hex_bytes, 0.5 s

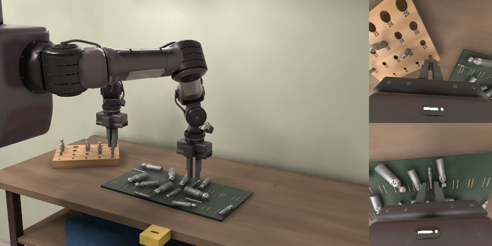R 39 541 1366, 0 100 0, 86 0 -51, 17. L -265 502 1579, 0 100 0, 92 0 -39, 8. Base. Camera 586, 0 25 97, 100 -2 0

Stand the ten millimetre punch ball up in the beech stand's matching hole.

7FF7FF8858027FF7F1D788017F78A4800800800FF1800800800
